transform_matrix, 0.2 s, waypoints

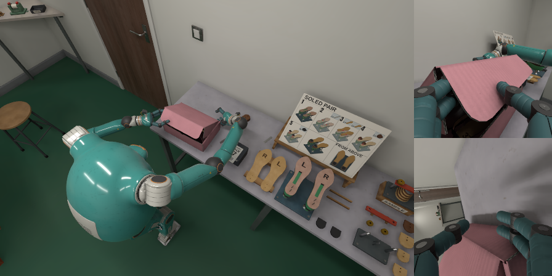R 693 -133 90, 29 79 -54, -18 -51 -84, 39, tips 0 -28 145, 12 27 146, -12 28 146. L 454 81 177, 64 -76 3, -76 -64 1, 37, tips 0 28 145, 12 -28 147, -12 -24 146. Base. Camera -90 -584 1213, 45 31 -84, 55 -83 -2
right matrix: 0.941 -0.181 0.287 0.693 -0.339 -0.512 0.789 -0.133 0.004 -0.839 -0.543 0.090; gripper: 0.039; thumb: 0.000 -0.028 0.145; index: 0.012 0.027 0.146; middle: -0.012 0.028 0.146
left matrix: -0.010 -0.765 0.644 0.454 0.027 -0.644 -0.764 0.081 1.000 0.009 0.027 0.177; gripper: 0.037; thumb: 0.000 0.028 0.145; index: 0.012 -0.028 0.147; middle: -0.012 -0.024 0.146
base: 0.000 0.000 0.000

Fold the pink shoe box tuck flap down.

right matrix: 0.940 -0.183 0.287 0.693 -0.341 -0.512 0.789 -0.133 0.002 -0.839 -0.544 0.090; index: 0.012 0.028 0.146; middle: -0.012 0.028 0.147
left matrix: 0.087 -0.769 0.634 0.452 0.044 -0.632 -0.773 0.082 0.995 0.095 -0.022 0.181; gripper: 0.033; thumb: 0.000 0.026 0.144; index: 0.012 -0.024 0.146
